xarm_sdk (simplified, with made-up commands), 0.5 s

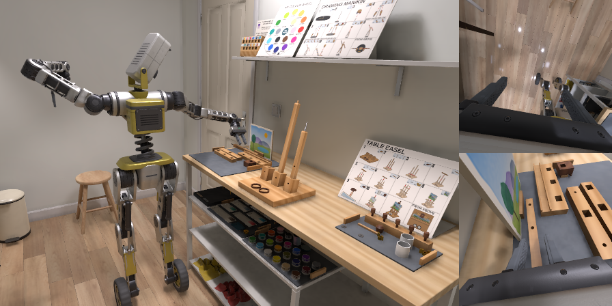R 54 -698 60, -74 5 -67, -2 100 9, 34. L 382 315 329, 0 0 -100, 0 -100 0, 110. Base. Camera -1636 493 612, 80 -52 -29, -53 -85 3
right.set_servo_cartesian([54.2, -697.8, 60.5, 171.9, -47.5, -172.6])
right.set_gripper_position(264)
left.set_servo_cartesian([381.8, 314.6, 329.3, 180.0, -0.1, 0.1])
left.set_gripper_position(850)
base.move(0.0, 0.0, 0.0)

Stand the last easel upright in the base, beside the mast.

right.set_servo_cartesian([3.2, -700.5, 56.1, 179.7, -47.8, -180.0])
